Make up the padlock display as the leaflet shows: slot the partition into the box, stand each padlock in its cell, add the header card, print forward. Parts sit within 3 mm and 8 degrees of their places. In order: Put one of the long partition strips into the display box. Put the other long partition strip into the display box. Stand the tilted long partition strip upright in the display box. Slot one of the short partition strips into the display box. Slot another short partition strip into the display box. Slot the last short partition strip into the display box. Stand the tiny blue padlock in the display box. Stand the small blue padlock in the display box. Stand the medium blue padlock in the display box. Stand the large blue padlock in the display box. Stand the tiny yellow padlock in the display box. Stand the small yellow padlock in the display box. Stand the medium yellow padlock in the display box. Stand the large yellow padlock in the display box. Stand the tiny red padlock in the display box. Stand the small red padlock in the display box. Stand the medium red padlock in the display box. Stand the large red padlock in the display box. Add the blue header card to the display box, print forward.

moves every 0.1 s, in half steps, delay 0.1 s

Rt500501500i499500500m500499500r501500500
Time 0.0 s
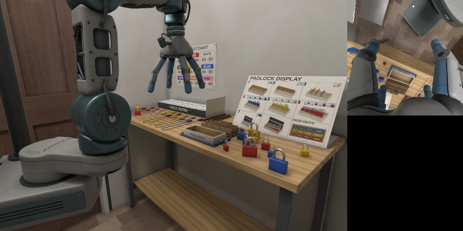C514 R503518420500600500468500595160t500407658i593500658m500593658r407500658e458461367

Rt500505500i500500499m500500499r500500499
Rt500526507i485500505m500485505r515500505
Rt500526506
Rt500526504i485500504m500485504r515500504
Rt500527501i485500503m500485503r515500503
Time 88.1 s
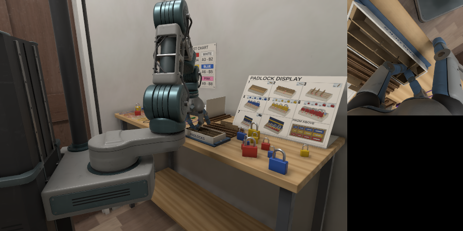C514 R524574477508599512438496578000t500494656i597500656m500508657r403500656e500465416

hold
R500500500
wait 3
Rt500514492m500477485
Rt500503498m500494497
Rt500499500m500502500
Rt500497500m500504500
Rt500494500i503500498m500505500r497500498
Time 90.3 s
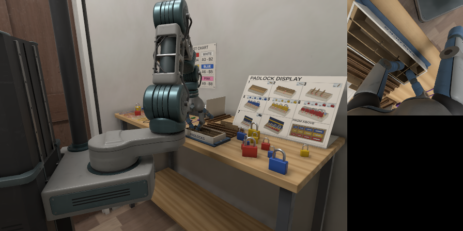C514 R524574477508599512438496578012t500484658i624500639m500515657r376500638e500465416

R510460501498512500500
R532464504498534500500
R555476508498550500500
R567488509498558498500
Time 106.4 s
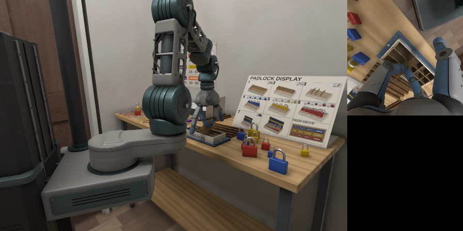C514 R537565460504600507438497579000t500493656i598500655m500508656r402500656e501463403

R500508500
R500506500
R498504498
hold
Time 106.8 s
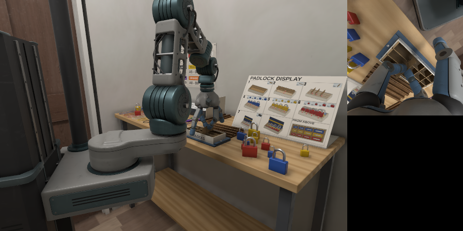C514 R537567460504600507439497579000t500493656i598500655m500508656r403500656e502463404

R500504498498500502500
R502506500494500506500
R502510502494500506500
R502510504496500506500
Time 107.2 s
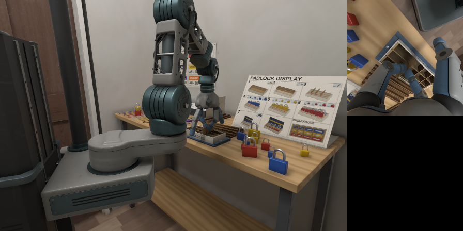C514 R537568460503600506439497579000t500493656i598500655m500508656r403500656e503463406

R502510502496500504500
R502510502498500502500
R500512500
R500512500
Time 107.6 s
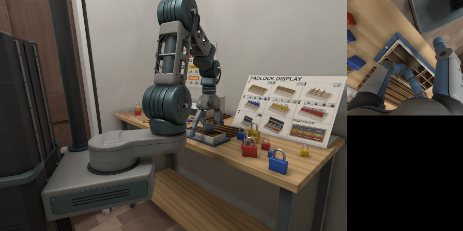C514 R537570460499600503439497579000t500493656i598500655m500508656r403500656e505464409

R500512500
R500512500
R500510500
R500510500
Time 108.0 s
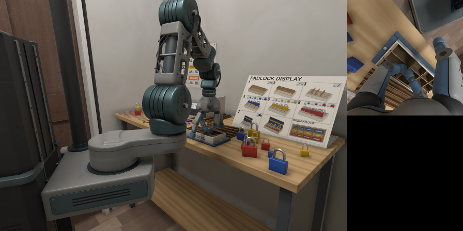C514 R537573460499600503439497579000t500493656i598500655m500508656r403500656e506465410

R500510500
R500508500
R500506498
hold
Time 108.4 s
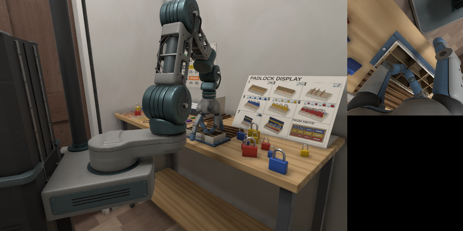C514 R537575460499600503439497579000t500493656i598500655m500508656r403500656e506465411

hold
R500500500
Rt500519488m500469475
hold
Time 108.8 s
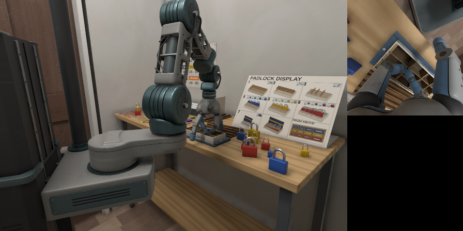C514 R537575460499600503439497579000t500493656i598500655m500508656r403500656e506465411

hold
Rt500517489m500471478
Rt500508496m500486492
Rt500499500m500501500
Rt500497500m500503500
Rt500495500m500505500
Rt500497500m500503500
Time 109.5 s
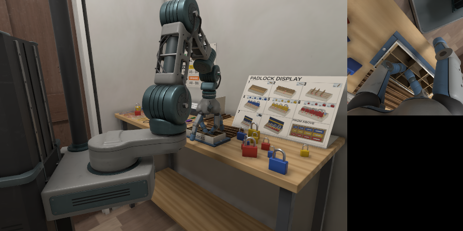C514 R537575460499600503439497579000t500491656i598500655m500510657r403500656e506465411

Rt500498500i502500499m500502500r498500499
Rt500498500i513500493m500502500r487500493
Rt500497501i518500489m500502501r482500489
Rm500502501r483500489
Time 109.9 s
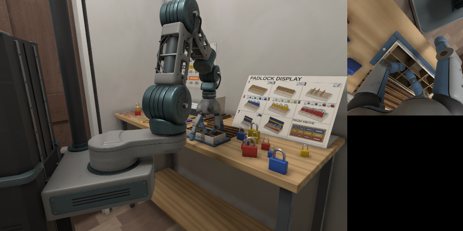C514 R537575460499600503439497579006t500488656i601500654m500513656r400500654e506465411

Ri512500491m500502501r485500489
Ri508500494r490500492
Ri506500496r494500495
Rt500499500i504500497r496500497
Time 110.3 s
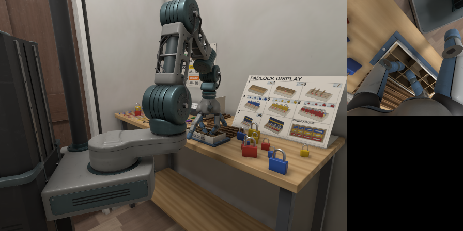C514 R537575460499600503439497579011t500485657i619500642m500515657r379500640e506465411

R500496500i504500497
R500492500
R502476498500502500500
R504458496500506500500
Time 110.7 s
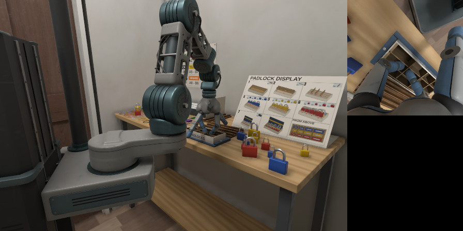C514 R537574460499600503439497579012t500484657i624500639m500515657r376500638e506465411

R524454472500520500500
R552462444500536498500
R571474425500546496500
R575482419500548496500
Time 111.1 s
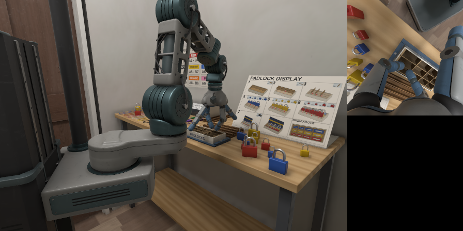C514 R545565452501600503455497589012t500484657i624500638m500515657r376500638e504463404

R575486419500550496500
R576486417498550496500
R576486417498550496500
R575486419498550496500
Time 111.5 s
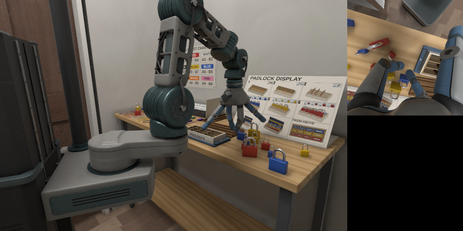C514 R561562435504600502490499599012t500484657i624500638m500515657r376500638e506463396

R575486419498550496500
R575488419498550496500
R573496423498548496500
R569506427498544496500
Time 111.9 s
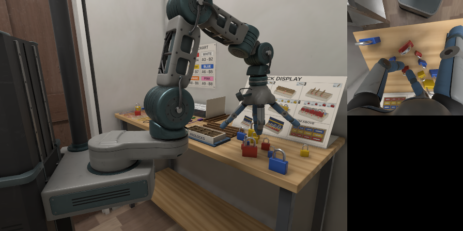C514 R577559417506600499527500596012t500484657i624500638m500515657r376500638e511464392

R550520446498534498500
R526532470498524498500
R509526489498512498500
hold
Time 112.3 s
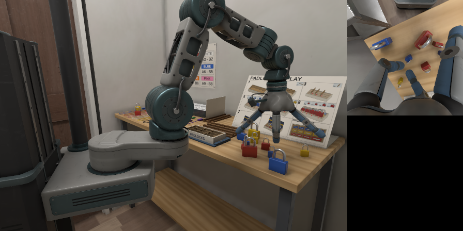C514 R586564408507600496548501588012t500484657i624500638m500515657r376500638e519467391

hold
hold
hold
hold
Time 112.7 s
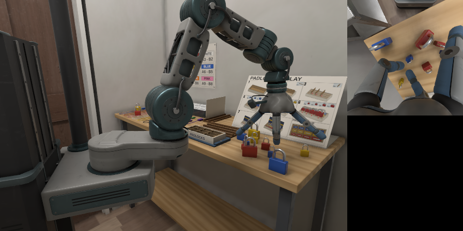C514 R586564407507600495548501588012t500484657i624500638m500515657r376500638e520467392

R493514511500510498500
R487528517500518498500
R489534515500514500500
R496534504
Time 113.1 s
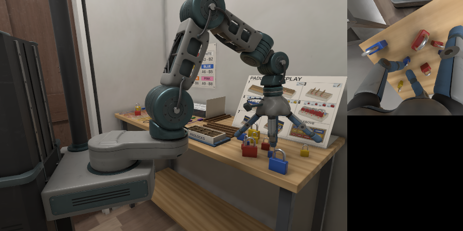C514 R585567409508600495554500584012t500484657i624500638m500515657r376500638e520467393

R500524498
R500514500
hold
R500502500
